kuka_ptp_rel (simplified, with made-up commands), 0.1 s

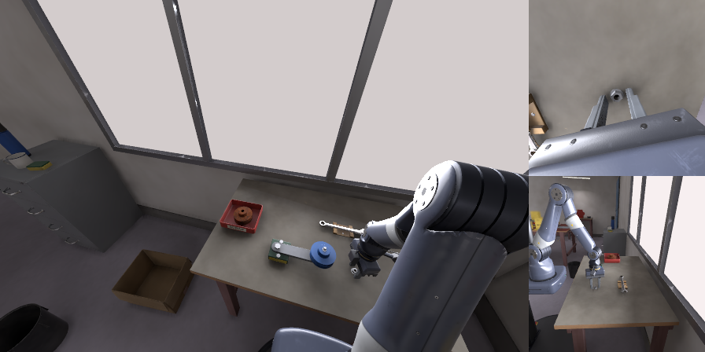R joints 12 36 110 0 35 -116, 404 -74 15, -1 0 -100, -97 -24 1, 35. Torso joints 468. Base. Camera 24 176 706, 75 21 -62, 27 -96 0

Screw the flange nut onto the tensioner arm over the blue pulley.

PTP_REL {A1 0.00, A2 0.09, A3 0.04, A4 -0.04, A5 -0.08, A6 0.02}
GRIP(0.3)
